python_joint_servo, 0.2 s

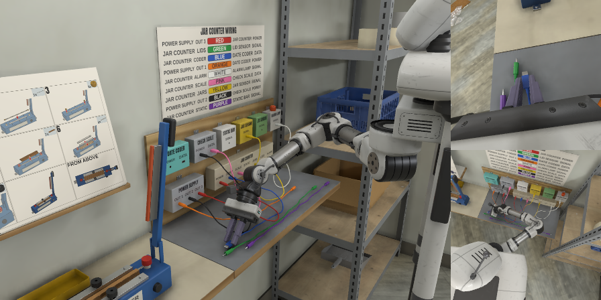R joints 55 93 -109 122 -73 32 -34, 650 185 20, 5 70 -71, 100 -8 0, 15. Torso joints 622. Base. Camera 174 1096 654, 45 -83 -32, -88 -47 -1
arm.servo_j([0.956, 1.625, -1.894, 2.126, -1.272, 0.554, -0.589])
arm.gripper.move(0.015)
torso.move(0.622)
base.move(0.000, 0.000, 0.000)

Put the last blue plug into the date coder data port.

arm.servo_j([0.974, 1.755, -1.917, 2.207, -1.373, 0.425, -0.333])
arm.gripper.move(0.000)
